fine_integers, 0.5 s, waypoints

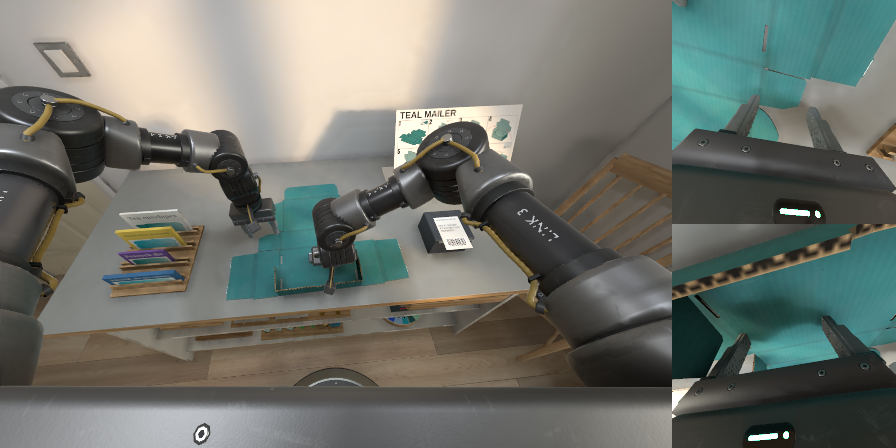R 488 12 18, 41 5 -91, -12 99 0, 100. L 554 221 59, 2 -4 -100, -14 99 -4, 66. Base. Head 0 53. Camera 122 0 664, 61 0 -79, 0 -100 0
48762,1223,1765,-1638,27081,371,10021,55439,22131,5879,-2149,31200,-683,6589,0,0,0,18,9195

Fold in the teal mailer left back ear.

48782,1136,771,-1640,27234,483,10017,55548,22048,1758,-2039,31321,-829,6589,4,0,-2,20,9195
